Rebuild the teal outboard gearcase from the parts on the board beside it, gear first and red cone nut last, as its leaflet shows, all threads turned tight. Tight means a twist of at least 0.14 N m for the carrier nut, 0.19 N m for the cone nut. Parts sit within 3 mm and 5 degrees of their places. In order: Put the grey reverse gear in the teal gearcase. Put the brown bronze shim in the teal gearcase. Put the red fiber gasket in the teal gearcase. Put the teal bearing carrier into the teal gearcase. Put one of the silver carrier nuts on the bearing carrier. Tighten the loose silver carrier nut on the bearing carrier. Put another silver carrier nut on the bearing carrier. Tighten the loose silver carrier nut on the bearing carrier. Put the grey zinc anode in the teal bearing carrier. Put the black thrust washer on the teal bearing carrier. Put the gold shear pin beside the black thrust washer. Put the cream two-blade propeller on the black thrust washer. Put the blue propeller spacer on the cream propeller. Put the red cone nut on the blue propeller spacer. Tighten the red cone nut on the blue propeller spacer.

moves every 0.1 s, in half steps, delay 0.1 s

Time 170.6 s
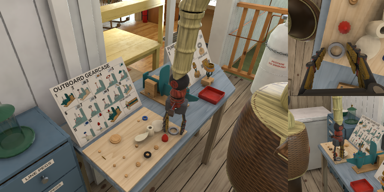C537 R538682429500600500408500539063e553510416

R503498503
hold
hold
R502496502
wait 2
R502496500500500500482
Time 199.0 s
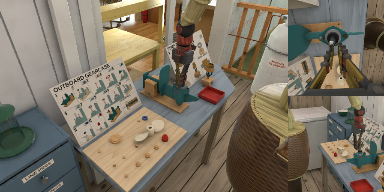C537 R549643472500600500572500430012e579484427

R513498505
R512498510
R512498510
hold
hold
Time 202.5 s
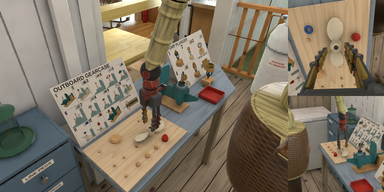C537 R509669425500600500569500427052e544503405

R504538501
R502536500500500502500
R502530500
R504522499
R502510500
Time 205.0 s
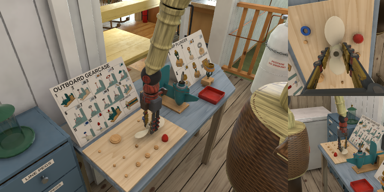C537 R510669426499600500568500427038e547501406

R542404552
R547410557500498498500
R549410559500496498500
R549408559
R550408561
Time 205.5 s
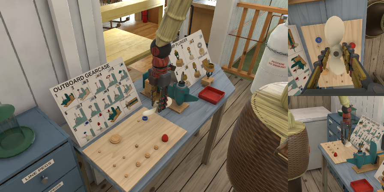C537 R521646440499600500570500429038e563483409

R550410561500498498500
R550410561500496498500
R550416563
R555426568502496500500
R562446579
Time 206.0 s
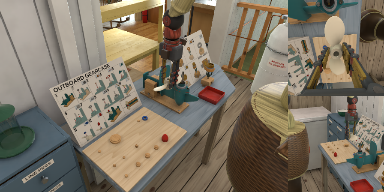C537 R533624455499600500572500430038e578470410

R569470585500496498500
R570486587
R565492582502498498500
R553496564
R537506541502498500500
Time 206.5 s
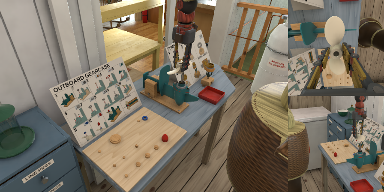C537 R549619476500600499574500432038e587470419

R521508522
hold
R502498502
hold
hold
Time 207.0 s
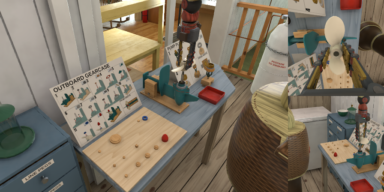C537 R553620481500600500574500433038e588471421

R502506498
R502516498502500500500
R502524498
R502522500
R504522499
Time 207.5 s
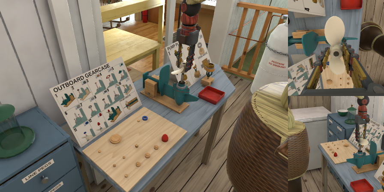C537 R552624480501600501574500433038e586474423

R504522499
R503532497
R502540500
R502544500
R502538500
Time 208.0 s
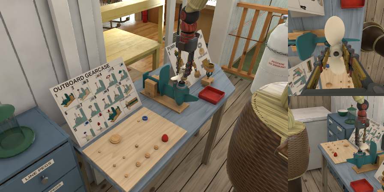C537 R553634481501600501574500433038e583480427

R502528498
R503518497
R502508500
hold
hold
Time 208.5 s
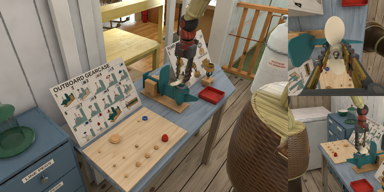C537 R553640481500600501574500433038e582483429

R502502500500500500511
hold
hold
hold
hold
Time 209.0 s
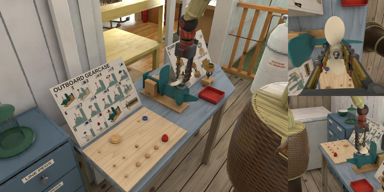C537 R553640481501600501574500433039e582484429

hold
hold
hold
R503482497
R502456498
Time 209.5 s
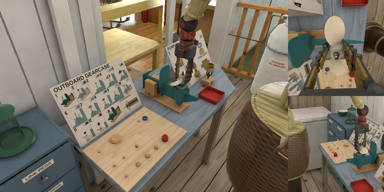C537 R553640480501600501574500433049e582483429

R498426498
R491406494500502500500
R469422478498506500500
R434460461498512500500
R411500446498514500500
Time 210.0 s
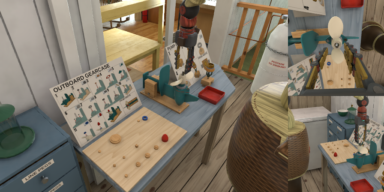C537 R548623478500600501572501431049e583473420

R402518443500516500500
R402524445500516500500
R408528444498516500500
R417542448498516502500
R434564457498518502500
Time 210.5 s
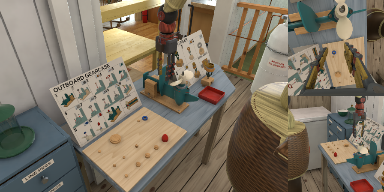C537 R523629464501600500561500421049e568479415

R447586464500518502500
R455598473500516502500
R460602476500516502500
R462602477501516504500
R466602477501516504500
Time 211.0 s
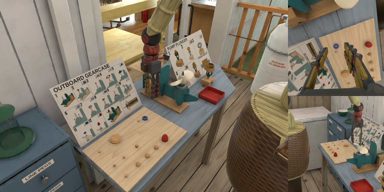C537 R509652456501600500549500413049e553498418

R473600479500514502500
R483594485500508502500
R492584493
R502568500
R504552501
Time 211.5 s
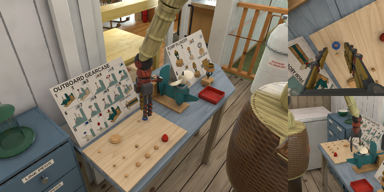C537 R503676453501600500542500409049e544517421

R504532501
R504512499500502502500
hold
hold
hold
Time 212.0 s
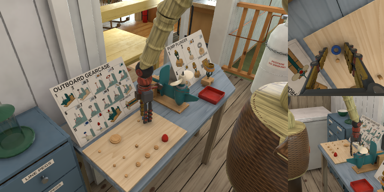C537 R503683453500600500541500409049e544521421

R502496500500500500475
hold
hold
hold
hold
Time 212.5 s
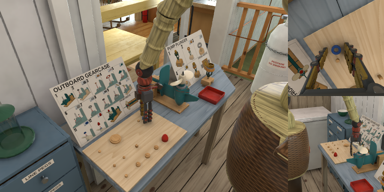C537 R503683453500600500541500409046e544521421

hold
hold
hold
hold
R502498500500500500495
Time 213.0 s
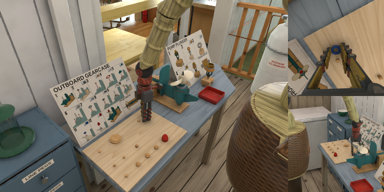C537 R503683453500600500541500409028e544521421

R502484500
R502460500
R504430501
R509408504
R520398508
